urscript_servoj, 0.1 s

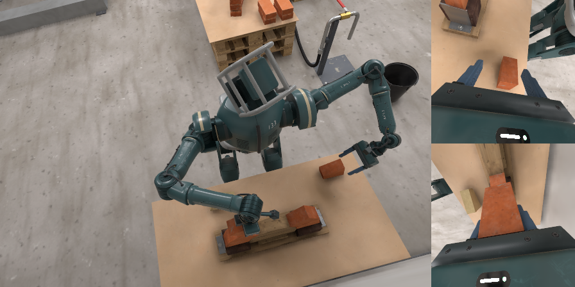R joints 114 30 -93 91 -72 104 -31, 460 -137 329, 0 -11 -99, 100 4 0, 54. L joints 49 111 -73 113 -38 69 -106, 257 390 156, 1 -68 -73, -100 -1 0, 83. Torso joints 377. Base. Camera 679 -173 1338, -50 0 -86, 19 97 -12
servoj([1.9962, 0.5234, -1.6309, 1.5897, -1.2525, 1.8104, -0.5349]) # right
rq_move(130) # right
servoj([0.8484, 1.9360, -1.2790, 1.9664, -0.6696, 1.2070, -1.8477]) # left
rq_move(63) # left
set_torso([0.377])
set_base([0.000, 0.000, 0.0000])

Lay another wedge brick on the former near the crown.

servoj([1.9816, 0.4321, -1.6846, 1.5967, -1.2438, 1.7188, -0.4590]) # right
rq_move(153) # right
servoj([0.8471, 1.9588, -1.3778, 1.9160, -0.6254, 1.2139, -1.9871]) # left
set_torso([0.376])
set_base([0.000, 0.000, -0.0001])
